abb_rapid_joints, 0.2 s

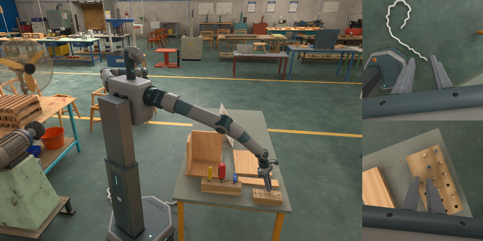R joints 53 70 -113 39 -69 34 -117, 364 -926 71, 0 -34 -94, -100 2 0, 16. L joints 84 65 -87 106 -93 88 130, 562 416 355, 0 0 -100, 100 -1 0, 36. Torso joints 890. Base. Camera -1016 -1285 1220, 70 56 -44, 62 -78 -1
T_ROB_R: MoveAbsJ [53.1,70.1,-113.5,39.4,-68.9,34.3,-117.0], vmax, fine, tool0;
T_ROB_R: g_MoveTo 16.1;
T_ROB_L: MoveAbsJ [84.1,64.7,-87.0,105.5,-93.1,88.2,130.3], vmax, fine, tool0;
T_ROB_L: g_MoveTo 35.9;
Set_torso [890.4];
Set_base [0.0,0.0,0.0];

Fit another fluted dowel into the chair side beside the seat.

T_ROB_R: MoveAbsJ [51.6,69.1,-112.7,37.7,-67.4,34.0,-118.4], vmax, fine, tool0;
